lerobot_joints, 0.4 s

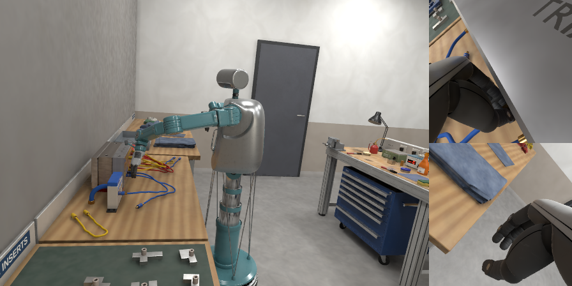R joints 100 109 -100 140 49 -96 100, 274 -505 238, 0 0 -100, 35 -94 0, 28, tips 15 25 124, 21 69 125, 4 68 125. L joints 83 27 -106 65 70 -88 153, 548 298 78, 16 -11 -98, 29 -94 15, 5, tips 15 -36 124, 17 -56 125, 4 -54 126. Torso joints 404. Base. Camera -76 1731 633, 12 -97 -22, -99 -14 8
{"right_j1.pos": 99.7, "right_j2.pos": 108.7, "right_j3.pos": -100.1, "right_j4.pos": 140.4, "right_j5.pos": 49.3, "right_j6.pos": -96.1, "right_j7.pos": 99.9, "right_grip.pos": 29, "right_thumb_x.pos": 15.4, "right_thumb_y.pos": 25.1, "right_thumb_z.pos": 123.9, "right_index_x.pos": 21.3, "right_index_y.pos": 68.7, "right_index_z.pos": 125.4, "right_middle_x.pos": 4.3, "right_middle_y.pos": 68.0, "right_middle_z.pos": 124.8, "left_j1.pos": 82.6, "left_j2.pos": 27.4, "left_j3.pos": -106.0, "left_j4.pos": 64.8, "left_j5.pos": 69.7, "left_j6.pos": -88.0, "left_j7.pos": 153.2, "left_grip.pos": 5, "left_thumb_x.pos": 14.7, "left_thumb_y.pos": -35.6, "left_thumb_z.pos": 124.4, "left_index_x.pos": 17.2, "left_index_y.pos": -56.1, "left_index_z.pos": 125.5, "left_middle_x.pos": 4.5, "left_middle_y.pos": -54.4, "left_middle_z.pos": 125.7, "t1.pos": 403.8, "forward.pos": 0.0, "left.pos": 0.0, "turn_left.pos": 0.0}

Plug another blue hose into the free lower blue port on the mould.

{"right_j1.pos": 99.6, "right_j2.pos": 108.1, "right_j3.pos": -100.1, "right_j4.pos": 140.2, "right_j5.pos": 49.4, "right_j6.pos": -96.3, "right_j7.pos": 100.2, "right_grip.pos": 29, "right_thumb_x.pos": 15.3, "right_thumb_y.pos": 25.2, "right_thumb_z.pos": 123.9, "right_index_x.pos": 21.3, "right_index_y.pos": 68.7, "right_index_z.pos": 125.5, "right_middle_x.pos": 4.3, "right_middle_y.pos": 68.0, "right_middle_z.pos": 124.8, "left_j1.pos": 82.6, "left_j2.pos": 25.5, "left_j3.pos": -104.8, "left_j4.pos": 57.8, "left_j5.pos": 71.7, "left_j6.pos": -88.4, "left_j7.pos": 147.6, "left_grip.pos": 0, "left_thumb_x.pos": 21.7, "left_thumb_y.pos": -79.4, "left_thumb_z.pos": 98.5, "left_index_x.pos": 18.9, "left_index_y.pos": -26.0, "left_index_z.pos": 109.2, "left_middle_x.pos": 5.2, "left_middle_y.pos": -37.8, "left_middle_z.pos": 116.2, "t1.pos": 403.9, "forward.pos": -0.3, "left.pos": -0.1, "turn_left.pos": 0.0}
